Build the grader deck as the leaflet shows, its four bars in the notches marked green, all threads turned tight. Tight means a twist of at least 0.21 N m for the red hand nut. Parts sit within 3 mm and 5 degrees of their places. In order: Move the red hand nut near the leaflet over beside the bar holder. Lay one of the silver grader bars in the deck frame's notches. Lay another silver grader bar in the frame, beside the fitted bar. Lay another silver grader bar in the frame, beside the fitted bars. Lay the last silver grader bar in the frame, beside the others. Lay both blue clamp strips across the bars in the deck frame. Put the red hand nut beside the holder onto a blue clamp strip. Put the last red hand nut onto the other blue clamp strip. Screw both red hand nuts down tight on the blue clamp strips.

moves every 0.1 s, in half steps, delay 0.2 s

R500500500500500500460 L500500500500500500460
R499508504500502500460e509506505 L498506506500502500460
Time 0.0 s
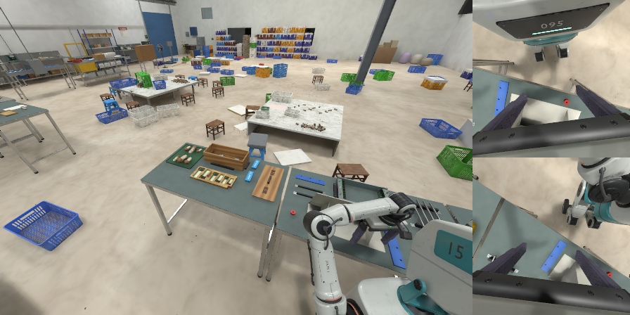C536 R727682337500600500400500499128e751638270 L643689349500600500400500499128e570636339

R495522509503504500460e521518513 L494518513500504500460
R490546521503508500500e522520517 L488538529500508500500
R485570532506514500460e517514517 L480560544500514500460
R480588541506518500470e510506519 L474574557500518500460
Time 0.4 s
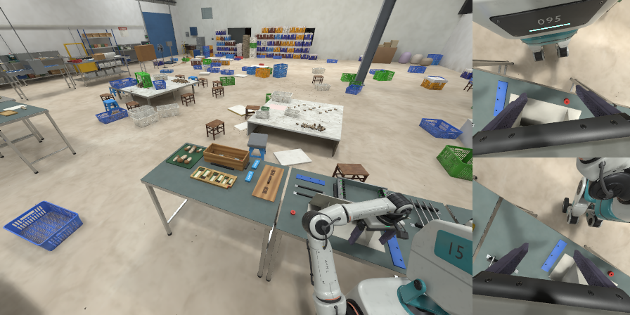C536 R726685338500600501400500501107e753639271 L642692351500600500400500501116e569637339

R477596544508520499500e504500522 L472580563500520500460
R479600545508520499500e501496530 L473582564500520500480
R479598545508520499500e498490538 L472584563500520500500
R479600545508520499500e492486549 L470586564500520500500
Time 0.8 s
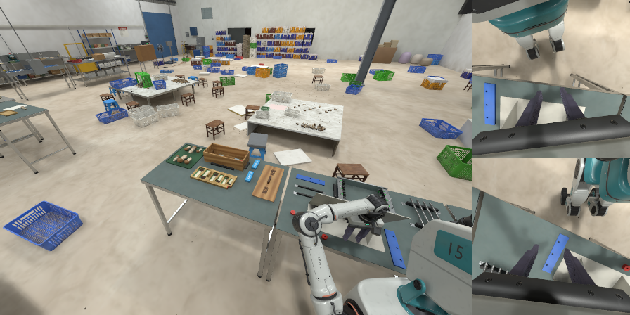C536 R722705347501600505401500515067e755641276 L636708364500600500401500515046e564646346

R479600545508520499500e500496564 L470584564503520500500
R480596544510520498500e501502572 L472580563503520500500
R482590542510520498500e501510578 L475576558500520500500
R485574535507516498500e500514569 L480562547500514500500
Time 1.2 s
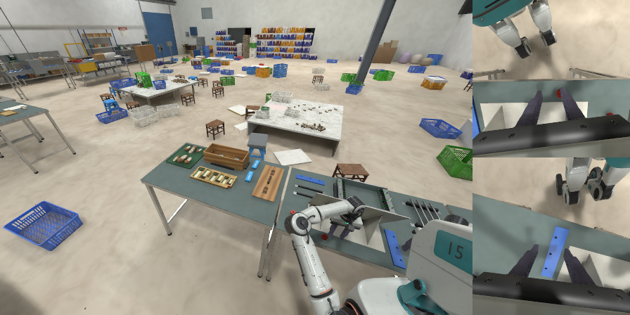C536 R718724355503600509404501528067e755639287 L631725376500600500404500528046e560657352

R489550525506510500500 L485540532502508501500
R494524513 L491520516503506500500
R497508503502502501500
L500500500
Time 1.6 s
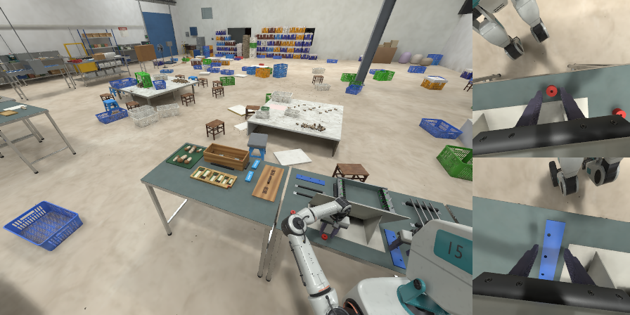C536 R715740363506599513408500539067e754640302 L626738386500600499408500539046e558665356

R502500501
hold
L500500500
hold
hold
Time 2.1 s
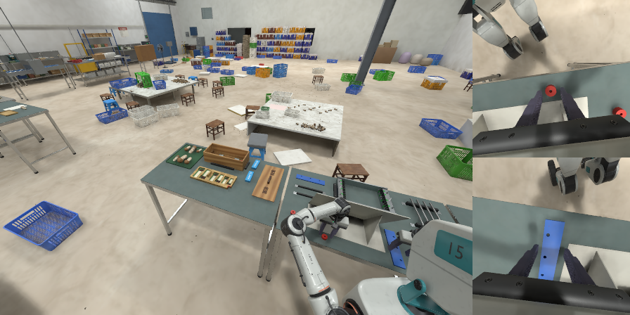C536 R714741363506599514408500540067e754640302 L626739387500600500408500540046e558666356

R502510501502500501500 L501514498
R503522500500500503500 L501528498
R501528498500500503500 L501534498
R500524500 L502532501
R500514500 L500520500
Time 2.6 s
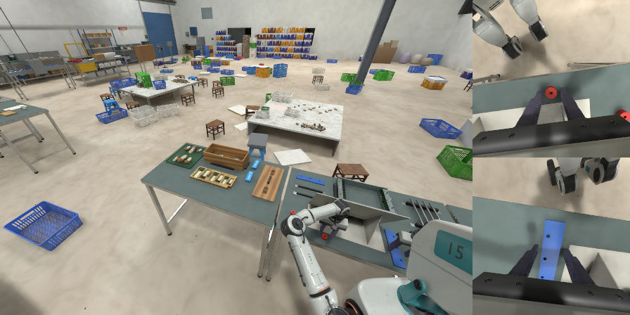C536 R715744363504599514408498540067e755641303 L626743386500600500408500540046e558667356

R500504500
hold
R500500500500500500472 L500498500500500500474
R500500500
hold
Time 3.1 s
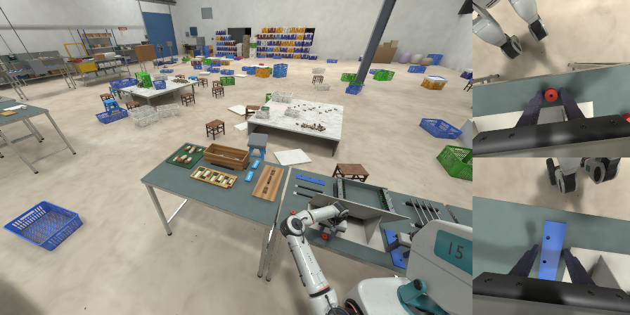C536 R715747363504599514408498540067e755642304 L626746386500600500408500540046e558669357

hold
hold
hold
hold
hold
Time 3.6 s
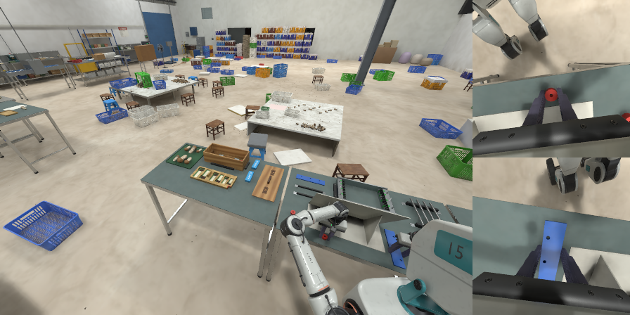C536 R715746363504599514408498540049e755642304 L626746386500600500408500540030e558669357

R500482497 L500488500
R500460494500502500500 L498474499
R502430486500506500500 L495448493500498500500
R504404474498512499500 L488428487499496502500
R509392460500520497500 L476418473499492502500e477456475
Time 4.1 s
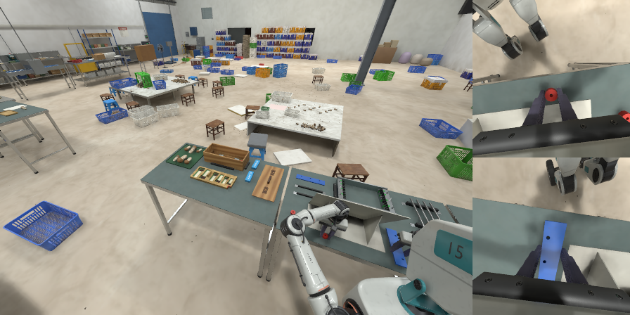C536 R715741362504599514409498541049e755642302 L626742386500600500408500540030e558668356

R512390450500528497500e486480419 L465420461500488500500e462454467
R511388448498538499500e490488433 L458422450500486500500e454458462
R505386454498546499500e494496458 L454426446499484502500e452464461
R501388466498554499500e491492486 L454430446497484500500e452468458
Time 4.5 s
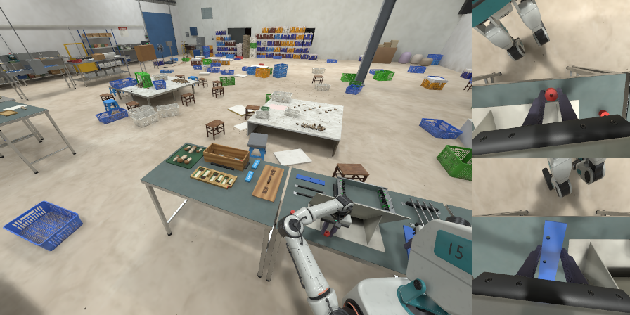C536 R717717353507599514417499556049e755639285 L620725380500600501406500533030e552660351

R494388476498562499500e476476500 L452430445497484500500
R490392484498566499500e464466508 L452430445499484502500
R489396488498566499500e460464513 L454432446499484502500
R489400491500564500500e466470521 L456436450499484502500
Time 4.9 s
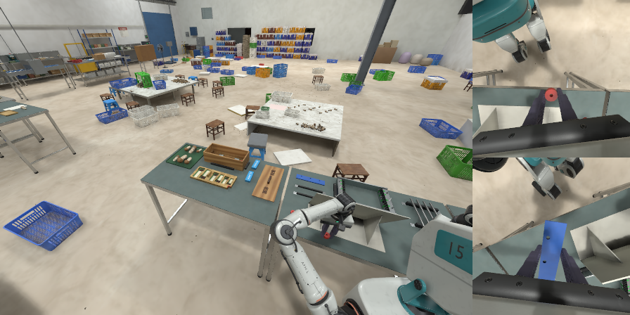C536 R716693346513599508447499585049e752636280 L610709368500600500402500522030e542652342

R488408492500560500500e469472520 L459442456500486500500
R491432492500544500500e476480519 L471458466500490500500
R494456495500528500500e487490515 L483474480499494502500
R498480499500514500500e496498510 L494488492
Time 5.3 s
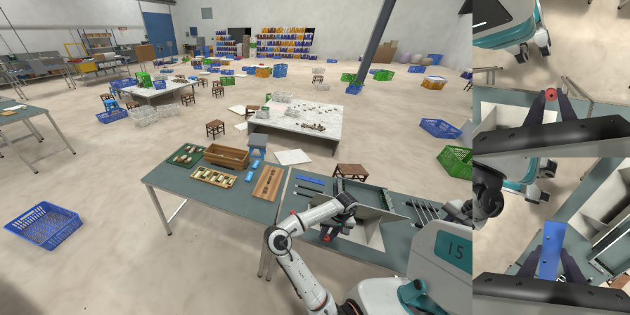C536 R714672344515599502490500600049e744630283 L601696357500600501401500511030e534648332

hold
hold
hold
hold
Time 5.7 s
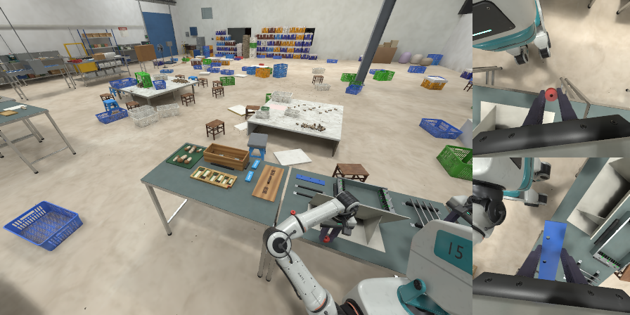C536 R713668344515599500499500600049e743628285 L600693355499600500400499509030e532647330

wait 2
B500500502
B500500508
B500500516
B500500525
B500500534
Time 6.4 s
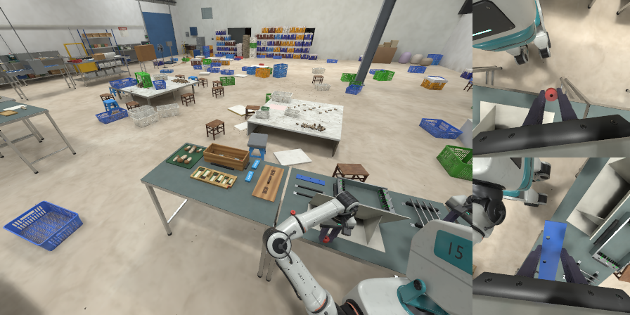C536 R713669344515599500498500600049e743628286 L599694355499600500400499508030e532647329

R499498502 L498500499 B500500542
B500500549
B500500556
B500500562
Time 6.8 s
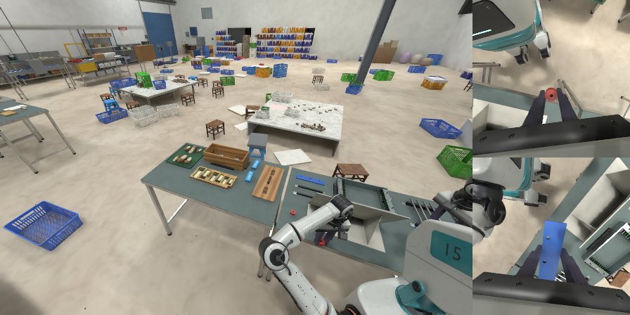C536 R706668352515599502488500599049e741628297 L591694351499600500400499498030e527647318

B500500567
R499500502 B500500572
L498500499 B500500576
B500500579
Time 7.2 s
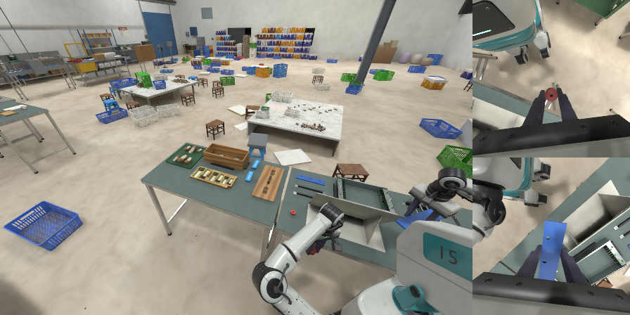C536 R690668363514599504470500595049e735628315 L578694341500600500402500480030e520647297

B500500581
B500500582
B500500582
B500500581
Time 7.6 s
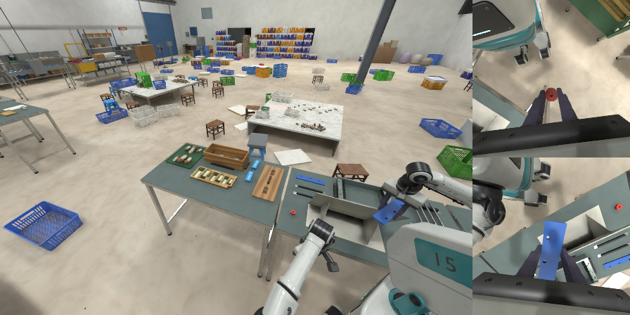C536 R667668373513599508448500586049e722628337 L563694325500600500410500457030e518647268

B500500579
B500500576
B500500573
B500500569
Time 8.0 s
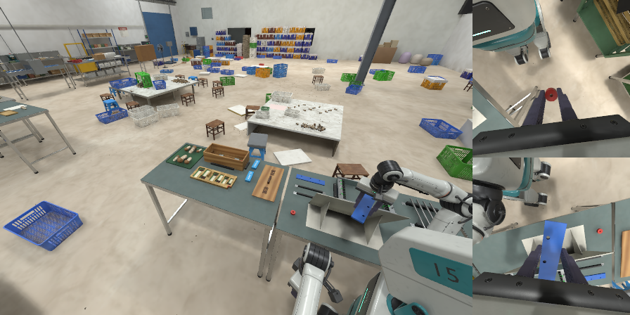C536 R642668377511599510429500570049e704628356 L553694305500600500423500437030e523647239

B500500563
B500500557
B500500550
B500500543
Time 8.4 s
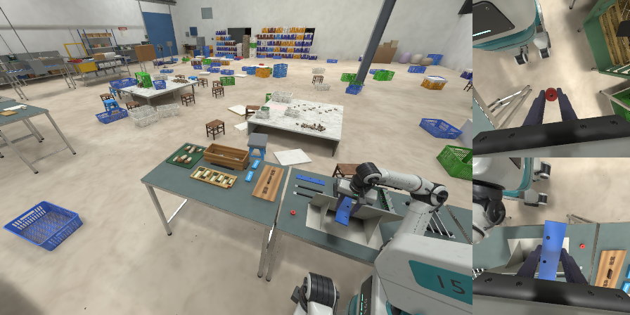C536 R620668375508599512416500554049e685628368 L548694286500600500438500422030e532647216

R503500500 B500500535
L500500503 B500500527
B500500518
B500500510
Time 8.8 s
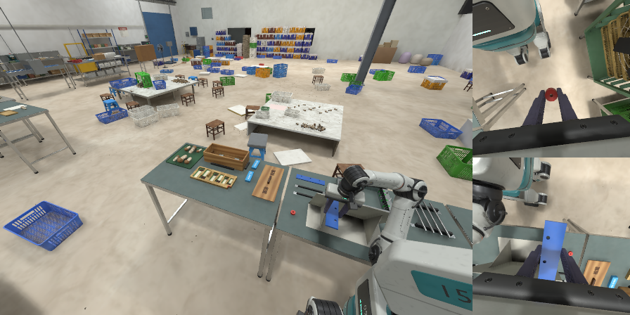C536 R606668372506599514409500542049e672628373 L547694274500600500449500414030e541647202

hold
B503500500
B507500499
R499500502 B510500499
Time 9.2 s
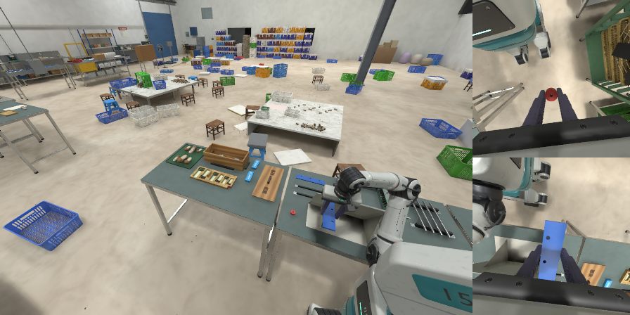C536 R603668371506599514408500539049e668628375 L547694271500600500452500412030e544647199

B513500500
B517500500
B521500500
B524500500
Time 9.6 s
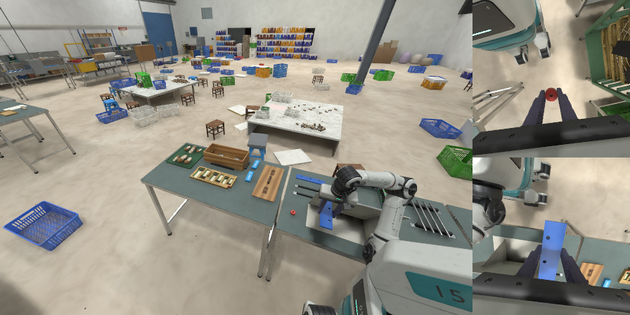C536 R600668373506599514408500539049e665628376 L543694273500600500452499412030e540647201

B527500500
B530500500
B533500500
B536500499
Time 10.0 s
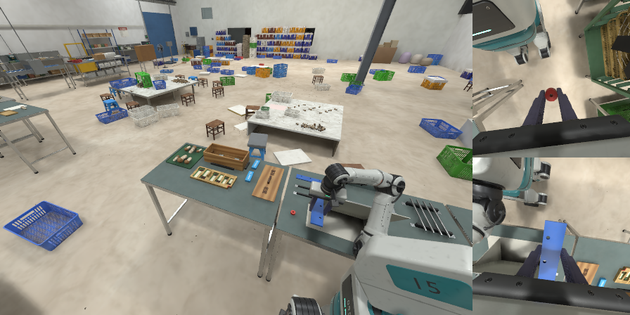C536 R590668377506599514408500539049e656628380 L534694277500600500452499412030e531647205

B539500499
B541500500
B544500500
B548500499
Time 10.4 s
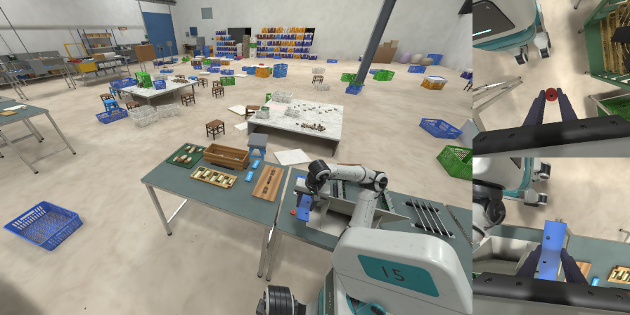C536 R576668383506599514408500539049e642628386 L520694283500600500452499412030e516647211

B551500499
B553500500
B555500500
B557500499
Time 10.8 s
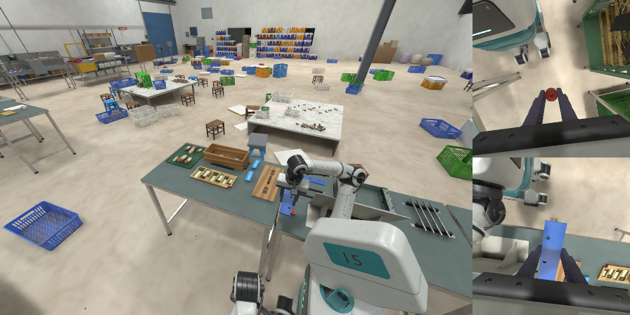C536 R557668391506599514408500539049e623628394 L501694291500600500451499413030e497647219

B559500499
B562500499
B564500500
B566500500
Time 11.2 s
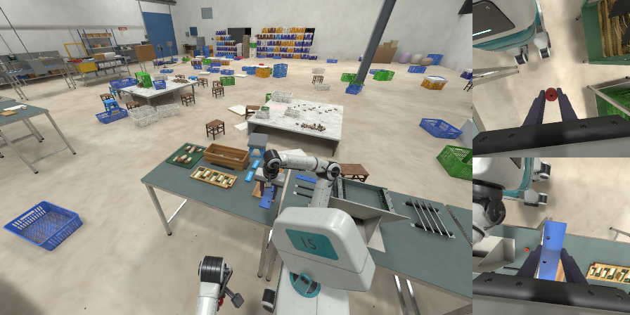C536 R535668401506599514408500539049e600628404 L478694301500600500451499413030e474647229

B567500499
B569500499
B570500499
B571500499
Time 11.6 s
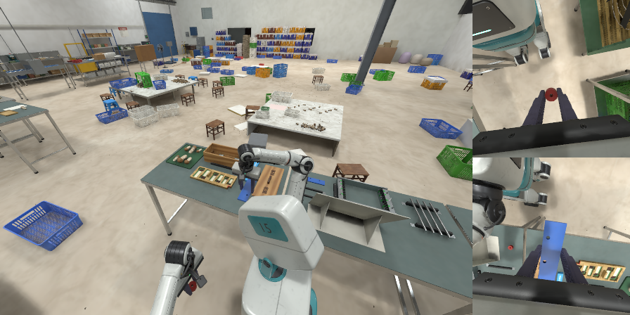C536 R509668412506599514408500540049e574628415 L452694313500600500451500413030e448647241

B573500499
B574500500
B575500500
B575500499
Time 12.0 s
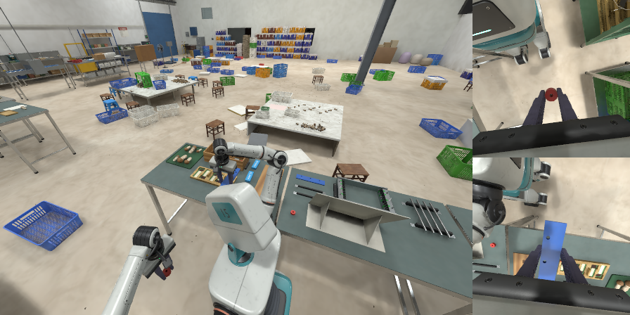C536 R481668425506599514408500540049e546628428 L423694326500600500451499413030e419647254

B575500499
B576500499
B577500499
B577500499
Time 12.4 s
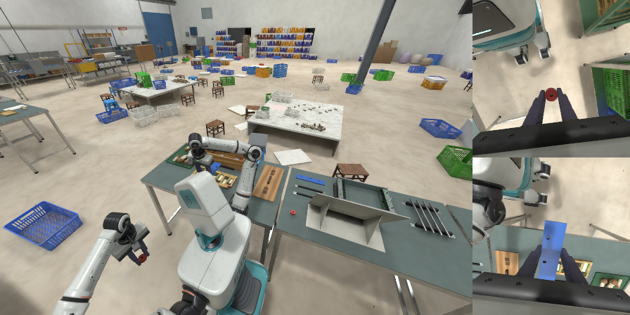C536 R450668438506599514408500540049e516628441 L393694339500600500451499413030e389647267

B576500499
B576499499
B576499499
B575500500
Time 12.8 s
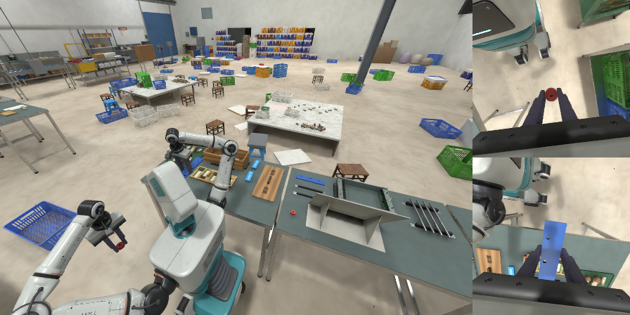C536 R420669452506599514408500540049e485628454 L362694353500600500451499413030e358647281

B574501500
B574500499
B573500499
B572500499
